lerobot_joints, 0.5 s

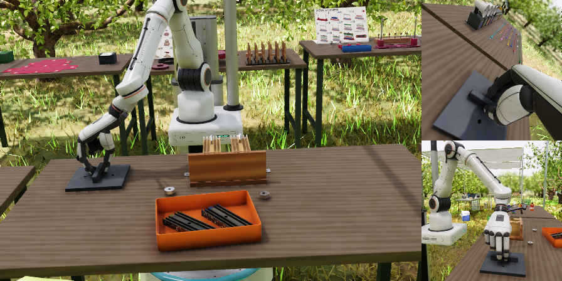R joints 21 20 114 -67 52 93, 531 -305 36, 0 0 -100, 1 -100 0, 10, tips 22 53 175, 33 84 177, 9 85 177, -14 58 81, -31 58 73. Torso joints 482. Base. Camera 2033 118 667, -94 -3 -34, -2 100 -5
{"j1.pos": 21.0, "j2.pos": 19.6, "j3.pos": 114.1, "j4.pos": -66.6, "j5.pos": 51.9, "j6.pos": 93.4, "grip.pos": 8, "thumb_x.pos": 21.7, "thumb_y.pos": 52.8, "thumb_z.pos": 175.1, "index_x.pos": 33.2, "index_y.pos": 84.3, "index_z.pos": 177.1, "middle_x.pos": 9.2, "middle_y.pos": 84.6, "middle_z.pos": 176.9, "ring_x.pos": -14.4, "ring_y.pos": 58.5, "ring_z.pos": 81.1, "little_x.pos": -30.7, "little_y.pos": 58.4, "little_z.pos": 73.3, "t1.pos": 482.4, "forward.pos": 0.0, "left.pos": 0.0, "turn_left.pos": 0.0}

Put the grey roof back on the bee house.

{"j1.pos": 18.9, "j2.pos": 15.8, "j3.pos": 114.6, "j4.pos": -64.8, "j5.pos": 55.8, "j6.pos": 90.0, "grip.pos": 0, "thumb_x.pos": 23.7, "thumb_y.pos": 73.1, "thumb_z.pos": 167.2, "index_x.pos": 31.7, "index_y.pos": 73.5, "index_z.pos": 173.2, "middle_x.pos": 7.9, "middle_y.pos": 74.4, "middle_z.pos": 171.7, "ring_x.pos": -14.5, "ring_y.pos": 59.6, "ring_z.pos": 80.1, "little_x.pos": -30.7, "little_y.pos": 59.3, "little_z.pos": 72.5, "t1.pos": 482.6, "forward.pos": -0.1, "left.pos": 0.1, "turn_left.pos": 0.0}
